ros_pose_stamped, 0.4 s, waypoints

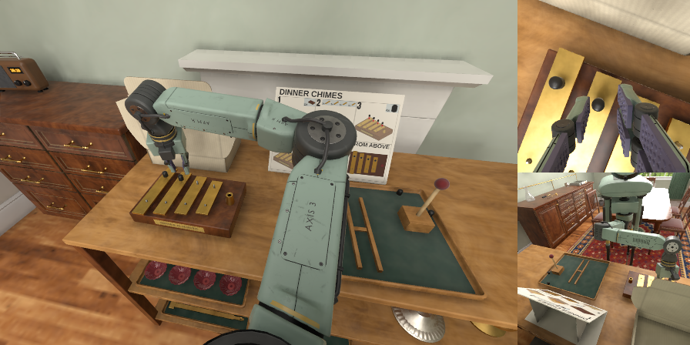R 782 163 114, 31 1 -95, 4 -100 0, 28. Base. Camera 240 -11 532, 75 -10 -65, -13 -99 0
pose: {position: {x: 0.7823, y: 0.1627, z: 0.1137}, orientation: {x: -0.987, y: -0.021, z: -0.158, w: 0.004}}
gripper: {position: 0.0281}
base: {forward: 0.0000, left: 0.0000, turn_left: 0.000}

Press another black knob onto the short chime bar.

pose: {position: {x: 0.7675, y: 0.0687, z: 0.1361}, orientation: {x: -0.988, y: 0.027, z: -0.149, w: -0.002}}
gripper: {position: 0.0319}
base: {forward: -0.0001, left: -0.0001, turn_left: 0.000}
